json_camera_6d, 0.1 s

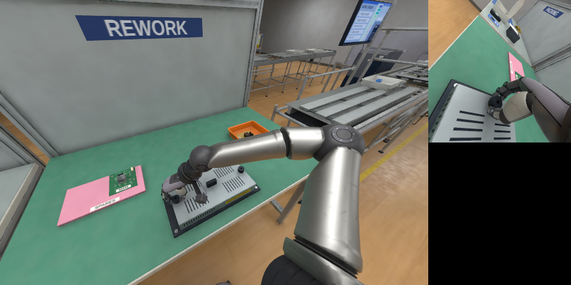R -125 187 472, 0 78 63, -100 1 -1, 18, tips 13 24 104, 21 55 105, 5 55 105, -9 35 48. Base. Camera 1306, 0 -77 -63
{"arm": {"position": [-0.125, 0.187, 0.472], "rotation": [0.011, 0.631, -0.776, -1.000, 0.011, -0.005], "gripper": 0.018, "thumb": [0.013, 0.024, 0.104], "index": [0.021, 0.055, 0.105], "middle": [0.005, 0.055, 0.105], "ring": [-0.009, 0.035, 0.048]}, "base": [0.000, 0.000, 0.000]}

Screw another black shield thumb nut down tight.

{"arm": {"position": [-0.125, 0.187, 0.471], "rotation": [-0.397, 0.579, -0.712, -0.918, -0.248, 0.310], "gripper": 0.003, "thumb": [0.014, 0.040, 0.099], "index": [0.019, 0.047, 0.102], "middle": [0.005, 0.047, 0.102], "ring": [-0.008, 0.035, 0.048]}, "base": [0.000, 0.000, 0.000]}
